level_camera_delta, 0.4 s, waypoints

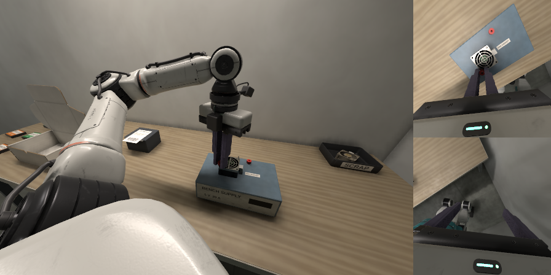R 448 94 -156, 0 100 0, 58 0 -81, 128. L 41 271 320, 0 100 -1, 73 0 -68, 15. Base. Head 54 30. Camera 400, 0 50 86, 100 0 0

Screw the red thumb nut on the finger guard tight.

R500500500 L500500500500601500485 B500500500
